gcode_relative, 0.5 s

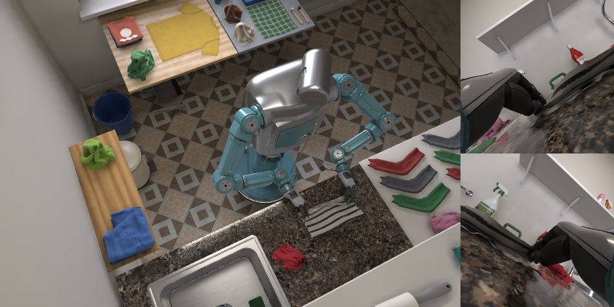R 496 -121 938, 79 12 -60, 61 -7 79, 0, tips 17 43 124, 22 51 126, 4 42 123. L 510 103 939, 77 -22 -60, -61 2 -79, 0, tips 10 -42 123, 21 -42 122, 4 -52 127. Base. Camera 683 -643 2539, -35 19 -92, 41 91 3

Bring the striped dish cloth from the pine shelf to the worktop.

T1 G91 G1 X-2.3 Y-0.1 Z0.0 A0.0 B-0.5 C-0.3 S0.0
T1 M100 (thumb) -2.7 -15.9 13.2
T1 M100 (index) 2.8 14.7 9.9
T1 M100 (middle) -1.8 10.7 4.7
T2 G91 G1 X-1.4 Y-0.5 Z0.4 A0.0 B-0.4 C-0.2 S0.0
T2 M100 (thumb) -3.1 14.5 12.0
T2 M100 (index) 1.8 -13.0 9.0
T2 M100 (middle) -0.6 -10.2 4.7
